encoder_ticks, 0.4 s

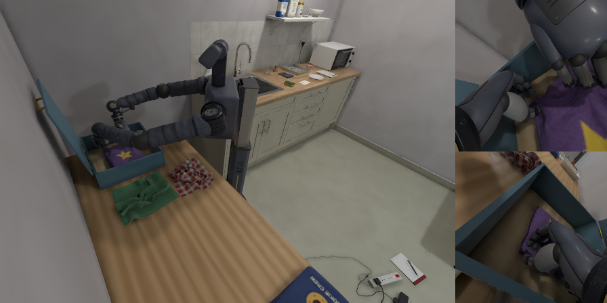R joints 76 11 -87 39 117 -86 -102, 592 -60 845, 1 -1 -100, -59 80 -1, 17, tips 16 34 123, 21 66 124, 4 66 124, -13 65 122, -27 67 109. L joints 75 12 -88 47 96 -44 -26, 699 21 846, 1 -1 -100, -60 80 -2, 27, tips 15 -26 124, 21 -68 125, 4 -67 125, -13 -68 122, -28 -70 109. Torso joints 679. Base. Camera 102 1083 1690, -10 -78 -62, -99 6 9
2912,2168,1060,2496,3377,1074,888,17,16,34,123,21,66,124,4,66,124,-13,65,122,-27,67,109,2906,2190,1052,2586,3137,1545,1753,27,15,-26,124,21,-68,125,4,-67,125,-13,-68,122,-28,-70,109,679,0,0,2048

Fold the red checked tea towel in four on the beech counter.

2924,2177,1063,2517,3371,1068,907,10,15,37,122,21,62,124,4,63,125,-13,63,122,-27,65,109,2915,2198,1056,2606,3131,1546,1767,27,15,-26,124,21,-68,125,4,-68,126,-13,-67,121,-28,-70,109,679,0,0,2048
